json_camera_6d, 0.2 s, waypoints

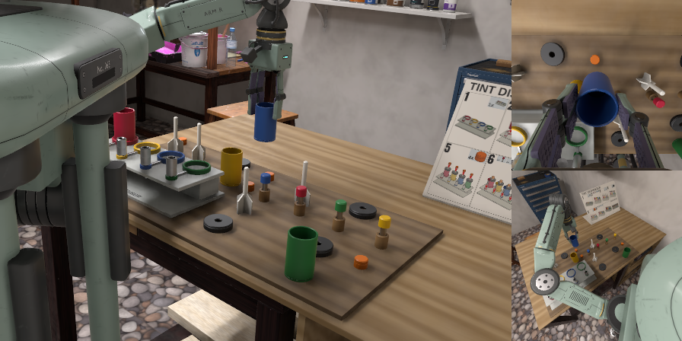R 24 -139 1197, -5 93 37, 77 27 -58, 48. Base. Camera 498, 6 -93 -36
{"arm": {"position": [0.024, -0.139, 1.197], "rotation": [0.641, -0.251, 0.725, 0.766, 0.274, -0.582], "gripper": 0.048}, "base": [0.000, 0.000, 0.000]}

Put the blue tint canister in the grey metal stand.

{"arm": {"position": [-0.025, -0.152, 1.205], "rotation": [0.642, -0.242, 0.728, 0.765, 0.276, -0.582], "gripper": 0.039}, "base": [0.000, 0.000, 0.000]}
